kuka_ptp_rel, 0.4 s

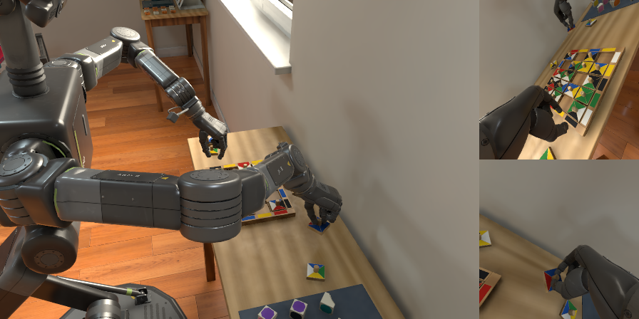R joints 101 29 -116 83 60 -54 77, 625 -157 79, 0 0 -100, 99 -12 0, 2, tips 15 34 124, 16 57 125, 7 44 67, -9 40 59, -21 39 54. L joints 91 66 -104 127 52 -48 45, 415 201 70, -1 1 -100, -87 50 1, 11, tips 15 -29 125, 15 -66 126, 6 -43 73, -10 -40 65, -22 -39 59. Torso joints 255. Base. Camera 275 -806 781, 17 79 -58, 97 -22 -1

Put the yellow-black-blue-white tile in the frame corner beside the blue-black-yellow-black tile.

R: PTP_REL {A1 -0.68, A2 -10.05, A3 1.73, A4 0.09, A5 -0.82, A6 -13.64, A7 17.75}
R: GRIP(0.4)
R: SET_middle({middle_x 0.0, middle_y 0.1, middle_z -1.8})
R: SET_ring({ring_x -0.9, ring_y 1.6, ring_z -1.3})
R: SET_little({little_x -0.4, little_y 1.0, little_z -1.2})
L: PTP_REL {A1 3.93, A2 7.61, A3 -3.22, A4 -10.75, A5 37.87, A6 7.40, A7 -56.30}
L: GRIP(10.8)
L: SET_little({little_x 0.9, little_y -0.3, little_z 1.3})
